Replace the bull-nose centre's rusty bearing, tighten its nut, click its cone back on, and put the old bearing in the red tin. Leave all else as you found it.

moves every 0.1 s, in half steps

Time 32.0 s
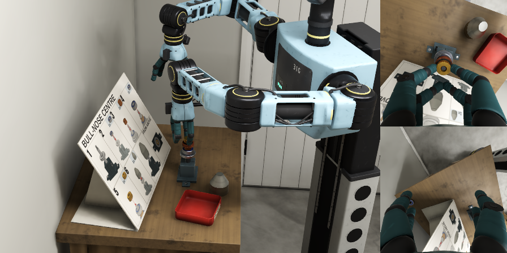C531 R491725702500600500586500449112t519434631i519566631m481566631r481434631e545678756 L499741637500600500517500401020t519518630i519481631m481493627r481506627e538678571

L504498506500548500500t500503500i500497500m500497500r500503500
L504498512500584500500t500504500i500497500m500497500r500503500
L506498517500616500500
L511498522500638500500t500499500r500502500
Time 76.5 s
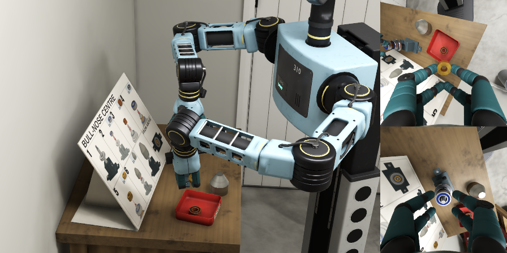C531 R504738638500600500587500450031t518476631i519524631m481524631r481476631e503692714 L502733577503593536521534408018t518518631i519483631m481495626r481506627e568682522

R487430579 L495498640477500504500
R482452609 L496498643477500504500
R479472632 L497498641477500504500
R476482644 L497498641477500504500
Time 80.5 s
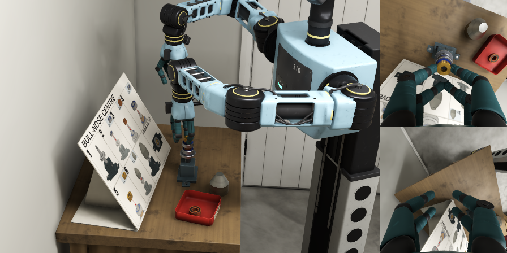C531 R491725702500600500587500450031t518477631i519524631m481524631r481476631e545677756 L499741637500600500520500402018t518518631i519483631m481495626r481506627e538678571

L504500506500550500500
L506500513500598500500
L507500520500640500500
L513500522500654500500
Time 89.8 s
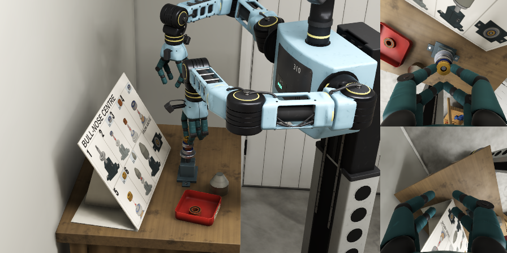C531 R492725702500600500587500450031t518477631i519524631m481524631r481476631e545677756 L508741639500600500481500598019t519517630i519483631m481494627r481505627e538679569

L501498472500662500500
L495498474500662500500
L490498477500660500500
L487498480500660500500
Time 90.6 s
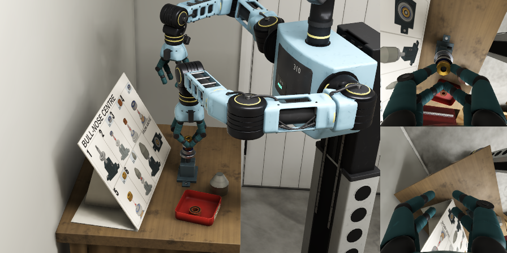C531 R491725702500600500587500450031t518477631i519524631m481524631r481476631e545677756 L504741633500600500600500500019t519517630i519483631m481494627r481505627e538680565

L479498504502662501500
L481498510502654501500
L488498508500614500500
hold
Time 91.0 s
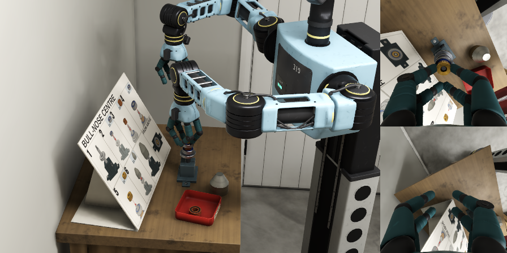C531 R491725702500600500587500450031t518477631i519524631m481524631r481476631e545677756 L501741635500600500572500431019t519517630i519483631m481494627r481505627e538680567

hold
hold
hold
hold
L503498499500496500500t499487495i500520492m500509495r500490495
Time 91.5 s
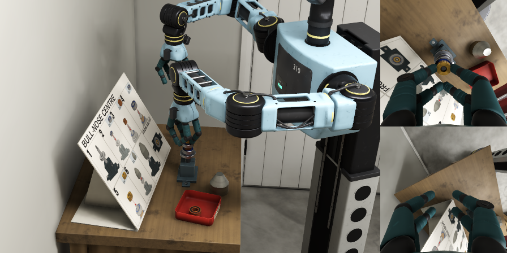C531 R491725702500600500587500450031t518477631i519524631m481524631r481476631e545677756 L500741635500600500568500426019t519517630i519482631m481494627r481505627e538680568

L505498498500490500500t500496499i500507498m500503499r500497499
L506498496500474500500t500501500i500499500m500499500r500501500
L509498493499454502500t500503500i500497500m500497500r500503500
L515498491499418502500t500504500i500497500m500497500r500504500
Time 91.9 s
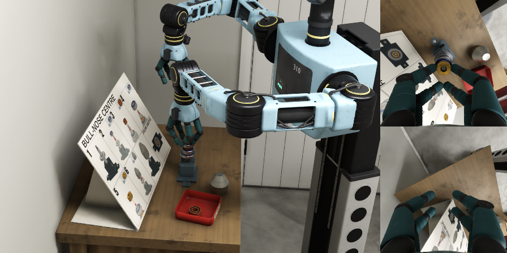C531 R491725702500600500587500450031t518477631i519524631m481524631r481476631e545677756 L501741634500600500578500438024t519520630i519480631m481492627r481507627e538680568

L519498490500384500500
L525500493502360501500t500501500m500498500
L526500495502350501500t500499500m500494502r500507502
L528500501500346500500t500499501m500491503r500509503
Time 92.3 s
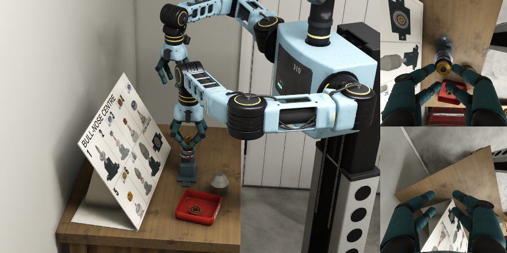C531 R492725702500600500587500450031t518477631i519524631m481524631r481476631e545677756 L504741633500600500600500507027t519522630i519478631m481488628r481512628e538680565

L526498504500344500500t500500501m500490503r500510503
L524498510500344500500i500499500r500508502
L522498515500344500500t500501500m500495501
L518498518500344500500m500497501r500503501
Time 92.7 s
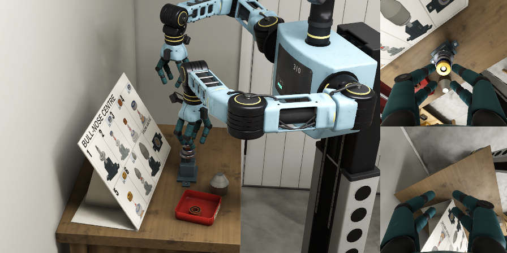C531 R492725702500600500587500450031t518477631i519524631m481524631r481476631e545677756 L508741635500600500561500579028t519522631i519478631m481479630r481521630e538680565

L513498520500344500500
L508500523500344500500
L504500523499344502500
L497500523499344502500m500499500
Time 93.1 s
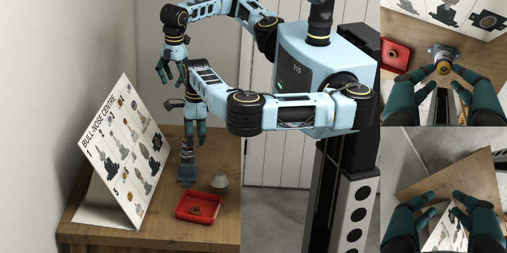C531 R491725702500600500587500450031t518477631i519524631m481524631r481476631e545677756 L508741639500600500480500598029t519522631i519477631m481478631r481522631e538679568

L494498521499344502500
L488498519502344501500
L485498516502344501500
L482498512502344501500
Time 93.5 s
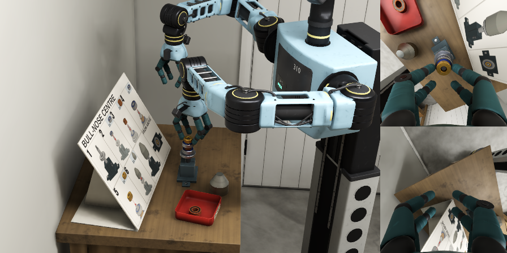C531 R491725702500600500587500450031t518477631i519524631m481524631r481476631e545677756 L506741642500600500413500549029t519522631i519477631m481477631r481522631e537679572

L480498507500346500500
L478498500500346500500
L478500495500344500500
L480500490499344502500
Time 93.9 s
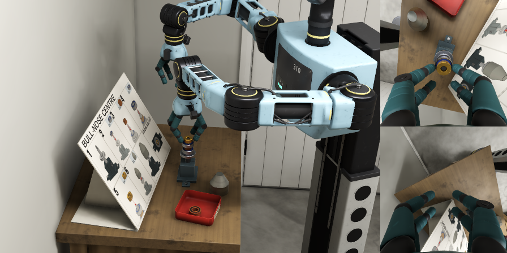C531 R491725702500600500587500450031t518477631i519524631m481524631r481476631e545677756 L502741642500600500406500467029t519522631i519477631m481477631r481522631e537679574

L482500486499344502500
L486498481500344500500
L489498478500344500500
L493498475500344500500
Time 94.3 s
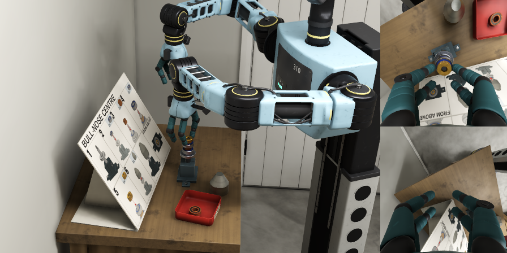C531 R491725702500600500587500450031t518477631i519524631m481524631r481476631e545677756 L500741640500600500453500412029t519522631i519477631m481477631r481522631e537679573

L497500475500352500500
L501500481500392500500
L503498488500438500500
hold
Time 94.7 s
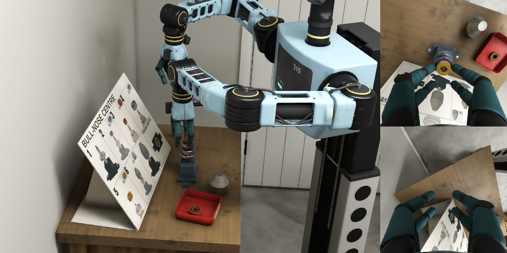C531 R492725702500600500587500450031t518477631i519524631m481524631r481476631e545677756 L499741637500600500518500402029t519522631i519477631m481477631r481522631e537678571

L503498497
hold
hold
Lt500495500i500505500m500504500r500495500
hold
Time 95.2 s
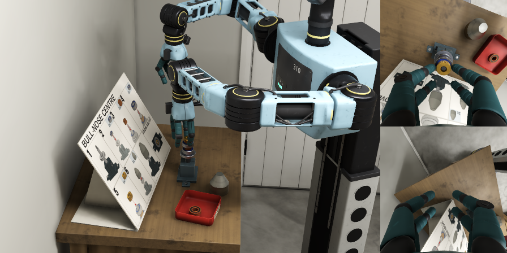C531 R491725702500600500587500450031t518477631i519524631m481524631r481476631e545677756 L499741637500600500520500402027t519521631i519478631m481478631r481521631e538678571

Lt500495500i500505500m500504500r500495500
Lt499500500i500501500m500504500r500496500
Lt500498499i500502499m500501500r500499500
Lt500492497i500512496m500510497r500490497
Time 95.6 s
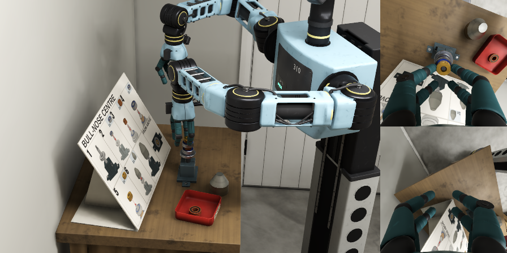C531 R492725702500600500587500450031t518477631i519524631m481524631r481476631e545677756 L499741637500600500520500402022t519519631i519480631m481482631r481516631e538678571

Lt500485494i500522491m500518492r500482492
Lt500482492i500527488m500523489r500477488
L502498501500508500500t500483493m500516492r500484491
L501498507500548500500t500482493
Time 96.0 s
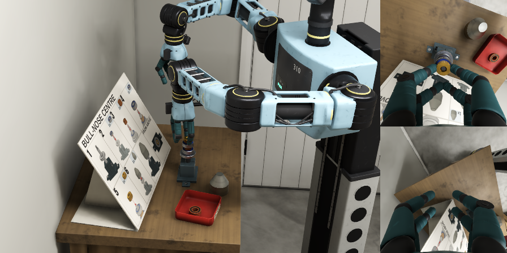C531 R491725702500600500587500450031t518477631i519524631m481524631r481476631e545677756 L499741637500600500518500402019t519517630i519482631m481494626r481505626e537678571

L503498514500596500500r500488494
L507498520500634500500i500526488
L511498522500652500500
L517498522500660500500
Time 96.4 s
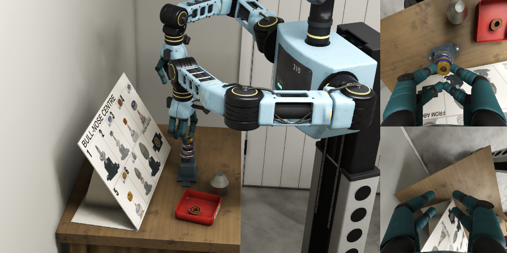C531 R491725702500600500587500450031t518477631i519524631m481524631r481476631e545677756 L500741640500600500451500413019t519517630i519482631m481494626r481505627e537679573

L521498517500662500500
L524498514500662500500
L527498509500662500500
L529498503500662500500
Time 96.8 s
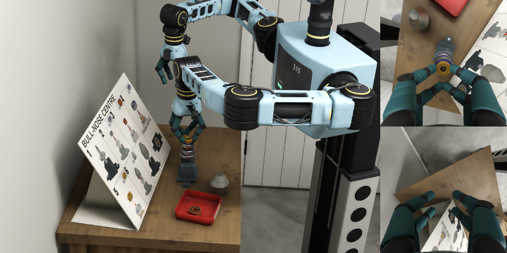C531 R491725702500600500587500450031t518477631i519524631m481524631r481476631e545677756 L503741643500600500401500483019t519517630i519482631m481494626r481505627e537679574

L529498497500662500500
L527498492500660500500
L525498486500660500500
L523498481500660500500t500484494m500511495r500489494
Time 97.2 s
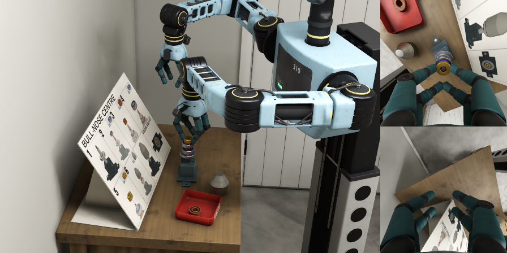C531 R491725702500600500587500450031t518477631i519524631m481524631r481476631e545677756 L507741642500600500424500565019t519517630i519482631m481494626r481505627e537679572

L518498477500662500500
L512498475500662500500
L509498473500662500500
L502498473500662500500i500525489
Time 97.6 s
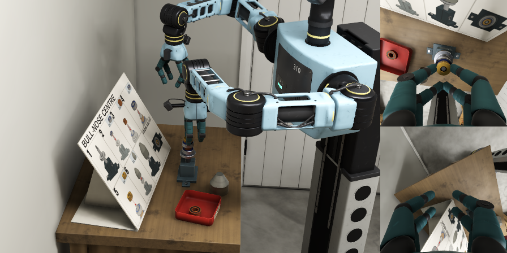C531 R492725702500600500587500450031t518477631i519524631m481524631r481476631e545677756 L508741638500600500503500600019t519517631i519482631m481494627r481505627e538679568

L496500472500662500500
L490500477500662500500t500484494i500524489m500510495r500490495
L487498480500662500500
L483498484500662500500
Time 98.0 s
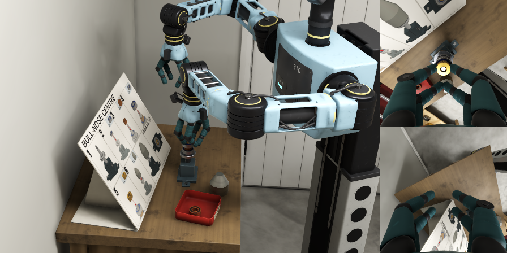C531 R492725702500600500587500450031t518477631i519524631m481524631r481476631e545677756 L507741634500600500579500561019t519517631i519482631m481494627r481505627e539680565

L479498487500662500500t500485494m500509495r500491495
L477498493499662502500
L477498499499662502500
L478498506500662500500
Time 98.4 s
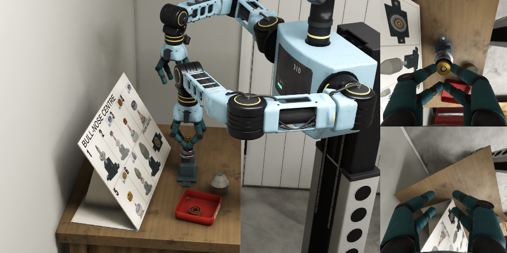C531 R492725702500600500587500450031t518477631i519524631m481524631r481476631e545677756 L503741633500600500597500478019t519517631i519482631m481494627r481505627e538680565

L481498510500654500500
L488498508500612500500
L494498504500564500500
L499498502
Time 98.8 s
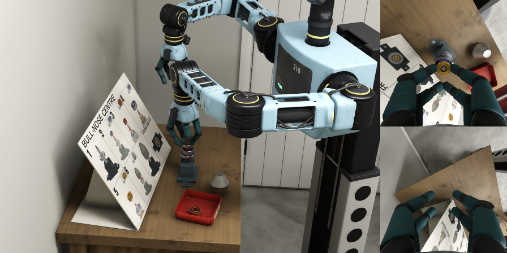C531 R491725702500600500587500450031t518477631i519524631m481524631r481476631e545677756 L500741635500600500569500428019t519517631i519482631m481494627r481505627e538680568

hold
hold
hold
L503498499502496501500t500488496i500518493m500507497r500492496
L503498497502490501500t500496499i500506498m500503499r500497499
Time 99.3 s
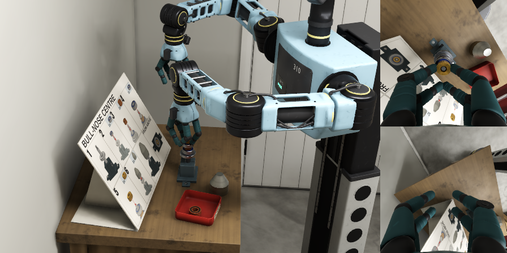C531 R492725702500600500587500450031t518477631i519524631m481524631r481476631e545677756 L500741635500600500568500427019t519518631i519482631m481493627r481505627e538680568

L506498496502474501500t500501500i500499500m500499500r500501500
L509498495500454500500t500503500i500497500m500497500r500503500
L514500493500418500500t500504500i500496500m500496500r500504500
L521500491500384500500
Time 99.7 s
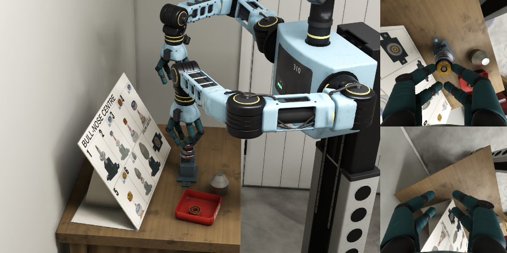C531 R491725702500600500587500450031t518477631i519524631m481524631r481476631e545677756 L501741634500600500586500449027t519522631i519479631m481490627r481508627e538680567

L525500491500360500500i500499500
L526498493500350500500m500493502r500508502
L526498500500346500500m500491503r500510503
L526498504500344500500m500491503r500510503
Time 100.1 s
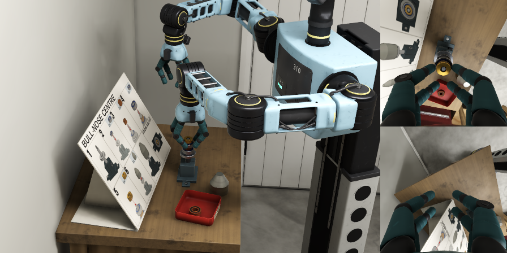C531 R492725702500600500587500450031t518477631i519524631m481524631r481476631e545677756 L505741634500600500596500527028t519523631i519478631m481483629r481516629e539680565

L524500510500344500500t499500500m500493502r500507502
L522500515500344500500r500505501
L518500518500344500500
L513498520500344500500
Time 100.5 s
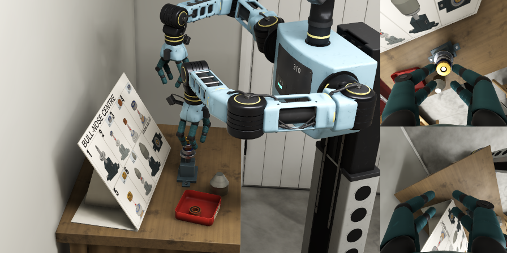C531 R491725702500600500587500450031t518477631i519524631m481524631r481476631e545677756 L508741636500600500542500591028t518523631i519478631m481478631r481522631e538680566

L508498523500344500500i500499500
L504498523500344500500
L497498523500344500500
L494498521499344502500
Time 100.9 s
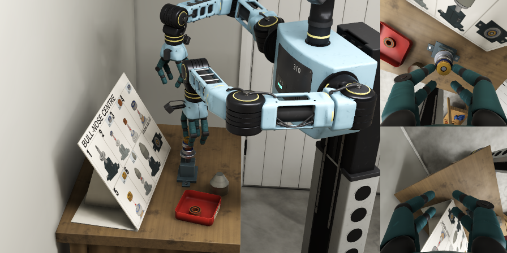C531 R491725702500600500587500450031t518477631i519524631m481524631r481476631e545677756 L508741640500600500460500592029t518523631i519477631m481478631r481522631e538680569

L488498519499344502500
L485500516499344502500
L482500512502344501500
L480500507502344501500
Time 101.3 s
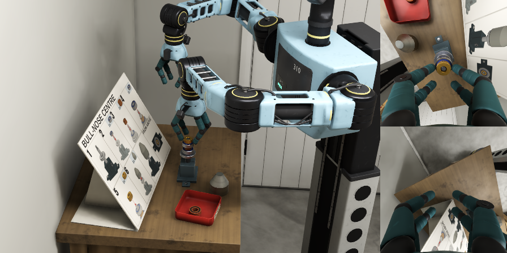C531 R491725702500600500587500450031t518477631i519524631m481524631r481476631e545677756 L505741643500600500405500530029t518523631i519477631m481478631r481522631e537679573

L478498500502346501500
L479498494500344500500
L480498490500344500500
L482498486500344500500
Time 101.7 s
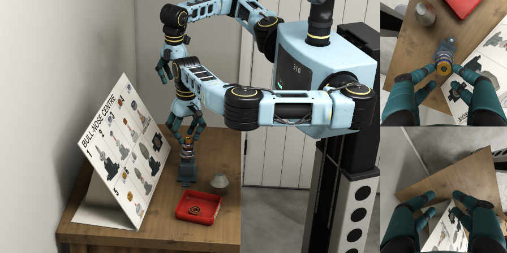C531 R491725702500600500587500450031t518477631i519524631m481524631r481476631e545677756 L502741642500600500415500448029t518523631i519477631m481478631r481522631e537679574

L486498481499344502500
L489500478499344502500
L493500475500346500500
L497500475500352500500
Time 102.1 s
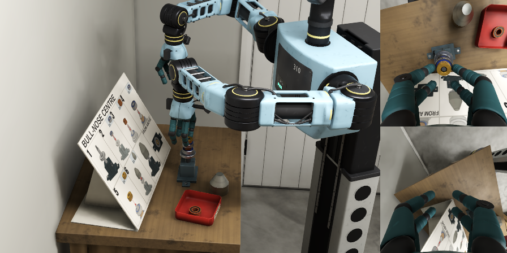C531 R492725702500600500587500450031t518477631i519524631m481524631r481476631e545677756 L499741639500600500483500401029t518523631i519477631m481478631r481522631e537679573

L501498481500392500500
L503498488500438500500
hold
hold
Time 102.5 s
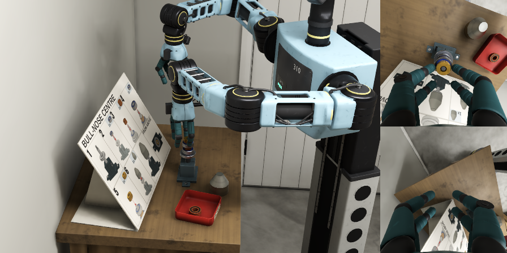C531 R492725702500600500587500450031t518477631i519524631m481524631r481476631e545677756 L499741637500600500520500402029t518523631i519477631m481478631r481522631e537678571

hold
hold
Lt500495500i500505500m500504500r500496500
hold
Lt500495500i500505500r500496500
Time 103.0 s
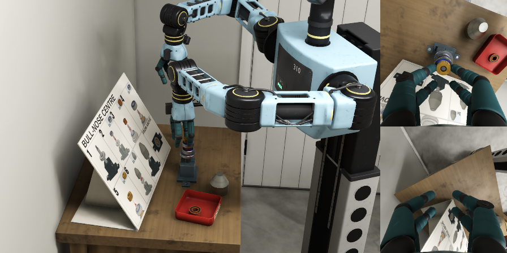C531 R491725702500600500587500450031t518477631i519524631m481524631r481476631e545677756 L499741637500600500520500402023t518519631i519480631m481481631r481519631e538678571

Lt501500500i500501500m500504501r500496501
Lt500497499i500505498m500503499r500497499
Lt500490496i500515494m500512495r500488495
Lt500484493i500524489m500520490r500480490
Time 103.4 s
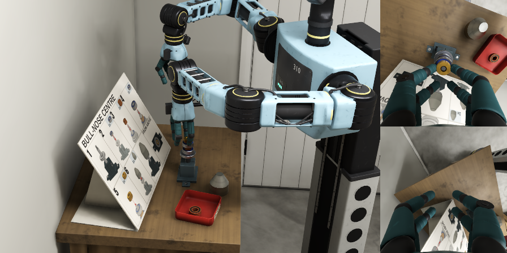C531 R491725702500600500587500450031t518477631i519524631m481524631r481476631e545677756 L499741637500600500520500402020t518518631i519481631m481488629r481512629e538678571

Lt500483493i500526488m500521490r500479490
L504498502500508500500t500483493i500526488m500514493r500486493
L503498508500548500500m500511495r500489495
L505498515500596500500
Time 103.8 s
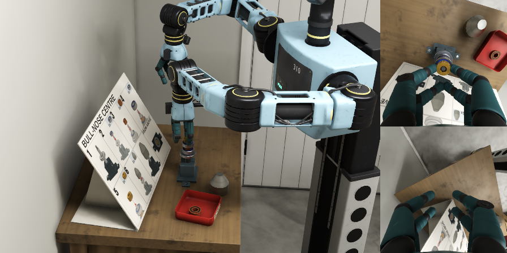C531 R491725702500600500587500450031t518477631i519524631m481524631r481476631e545677756 L499742638500600500508500400019t518517630i519482631m481494626r481506626e537678571

L507498520500634500500
L511498522500652500500
L517498522500658500500
L521498517500660500500
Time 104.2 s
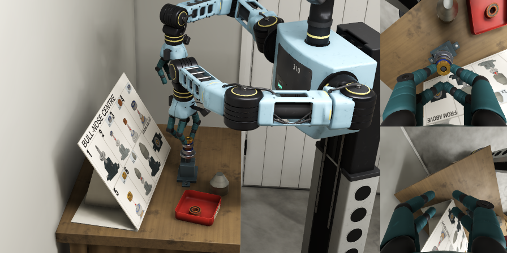C531 R491725702500600500587500450031t518477631i519524631m481524631r481476631e545677756 L500742641500600500433500426019t518517630i519482630m481494626r481506626e537679574

L525498512500662500500
L527498509500662500500
L529498503500662500500
L529498497500662500500
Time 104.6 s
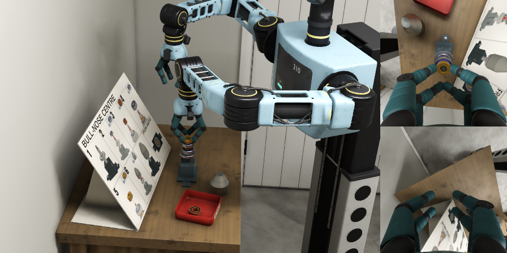C531 R491725702500600500587500450031t518477631i519524631m481524631r481476631e545677756 L504742643500600500400500505019t518517630i519482630m481494626r481506626e537679574

L528498490500662500500
L525498486500662500500
L523498481500662500500
L518498477500660500500
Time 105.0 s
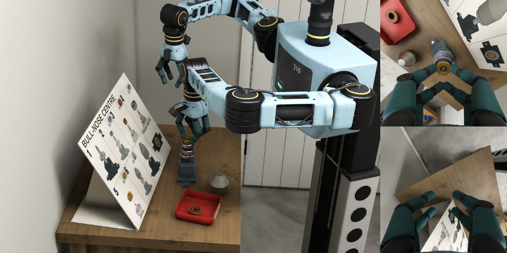C531 R492725702500600500587500450031t518477631i519524631m481524631r481476631e545677756 L508742641500600500441500580019t519517630i519482630m481494626r481506626e537679571

L512498475500660500500
L507498473500662500500
L501498472500662500500
L495498474500662500500
